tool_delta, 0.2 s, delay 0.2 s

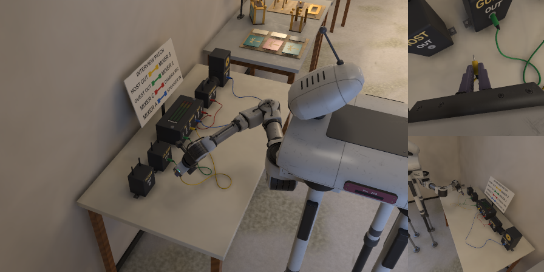R -113 1281 1237, -39 87 30, 60 -1 80, 11. Base. Camera 1361, 0 65 76, 100 0 0

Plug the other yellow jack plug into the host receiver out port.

R508409526512501478490 B500500500
